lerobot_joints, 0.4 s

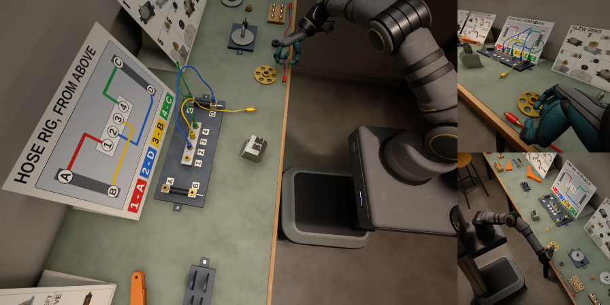R joints 44 64 -34 68 -104 -90 93, 383 -339 859, -3 54 -84, 100 8 2, 12, tips 15 22 90, 14 57 91, 5 37 62. Torso joints 532. Base. Camera 538 267 1476, 2 -38 -92, -100 -9 1
{"j1.pos": 44.5, "j2.pos": 63.5, "j3.pos": -33.8, "j4.pos": 67.6, "j5.pos": -104.3, "j6.pos": -89.6, "j7.pos": 93.0, "grip.pos": 15, "thumb_x.pos": 14.7, "thumb_y.pos": 22.1, "thumb_z.pos": 90.5, "index_x.pos": 14.3, "index_y.pos": 56.8, "index_z.pos": 91.3, "middle_x.pos": 5.3, "middle_y.pos": 36.5, "middle_z.pos": 62.1, "t1.pos": 532.4, "forward.pos": 0.0, "left.pos": 0.0, "turn_left.pos": 0.0}

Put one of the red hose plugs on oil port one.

{"j1.pos": 42.8, "j2.pos": 61.2, "j3.pos": -31.2, "j4.pos": 80.1, "j5.pos": -100.5, "j6.pos": -86.1, "j7.pos": 81.6, "grip.pos": 15, "thumb_x.pos": 14.7, "thumb_y.pos": 22.0, "thumb_z.pos": 90.5, "index_x.pos": 13.8, "index_y.pos": 56.6, "index_z.pos": 91.3, "middle_x.pos": 5.3, "middle_y.pos": 35.8, "middle_z.pos": 61.7, "t1.pos": 532.4, "forward.pos": 0.0, "left.pos": 0.0, "turn_left.pos": 0.0}
